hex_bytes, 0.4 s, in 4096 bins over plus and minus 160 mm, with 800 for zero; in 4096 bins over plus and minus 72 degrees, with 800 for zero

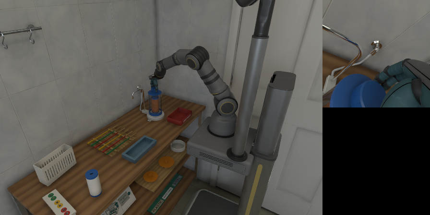R -54 574 1302, 1 100 -1, -41 1 91, 41, tips 13 13 104, 19 66 105, 3 65 104. Base. Camera 783, -1 48 88, 100 2 0

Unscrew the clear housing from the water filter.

80B8047E28027F530EADA800800800800800800800800800800800800
